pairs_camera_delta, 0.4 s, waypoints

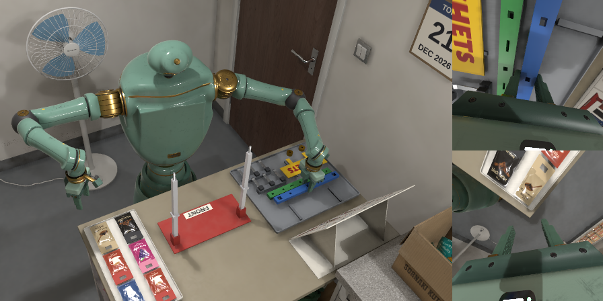R -519 178 1721, -6 71 70, -16 69 -71, 55. L 345 153 2019, -6 71 70, 50 63 -60, 30. Base. Camera 1543, 7 -71 -70

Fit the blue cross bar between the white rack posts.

R: position x=+5 y=-75 z=-74 rotation rx=-0.4 ry=-0.1 rz=+0.1 | L: position x=+8 y=-94 z=-92 rotation rx=-0.3 ry=-0.3 rz=+0.2 grip=-30 | base forward=+0 left=+0 turn_left=+0.0
